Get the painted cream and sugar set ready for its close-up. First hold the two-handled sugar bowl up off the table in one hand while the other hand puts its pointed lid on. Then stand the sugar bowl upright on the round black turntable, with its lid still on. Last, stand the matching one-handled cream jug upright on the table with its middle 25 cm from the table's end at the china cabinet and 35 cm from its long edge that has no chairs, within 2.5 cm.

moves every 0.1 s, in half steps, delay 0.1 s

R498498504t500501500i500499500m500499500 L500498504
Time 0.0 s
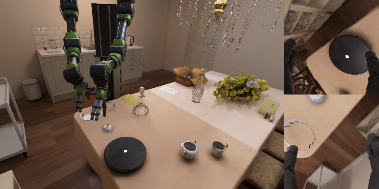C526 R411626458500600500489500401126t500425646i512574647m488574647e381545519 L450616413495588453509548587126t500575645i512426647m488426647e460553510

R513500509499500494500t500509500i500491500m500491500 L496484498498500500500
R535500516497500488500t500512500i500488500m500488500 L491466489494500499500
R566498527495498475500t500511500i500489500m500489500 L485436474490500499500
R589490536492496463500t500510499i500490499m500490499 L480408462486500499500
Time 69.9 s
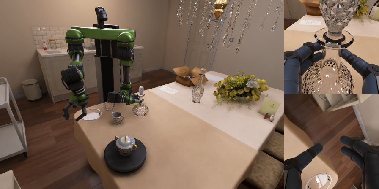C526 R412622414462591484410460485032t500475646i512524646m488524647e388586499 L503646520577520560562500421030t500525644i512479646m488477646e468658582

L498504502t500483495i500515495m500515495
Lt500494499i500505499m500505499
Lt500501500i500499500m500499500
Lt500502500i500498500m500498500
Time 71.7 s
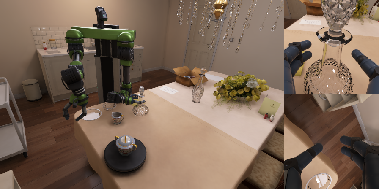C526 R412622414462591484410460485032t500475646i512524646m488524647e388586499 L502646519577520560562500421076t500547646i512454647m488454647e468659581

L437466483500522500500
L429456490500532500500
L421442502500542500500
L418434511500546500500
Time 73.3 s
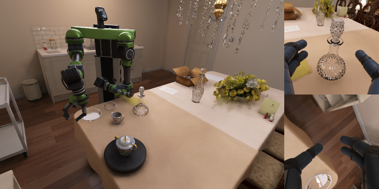C526 R412622414462591484410460485032t500475646i512524646m488524647e388586499 L477627519596521520521500402091t500555645i512446647m488446647e472659579

hold
hold
hold
hold
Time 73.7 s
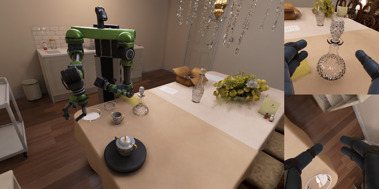C526 R412622414462591484410460485032t500475646i512524646m488524647e388586499 L477627519596521520521500402091t500555645i512446647m488446647e472659579

done
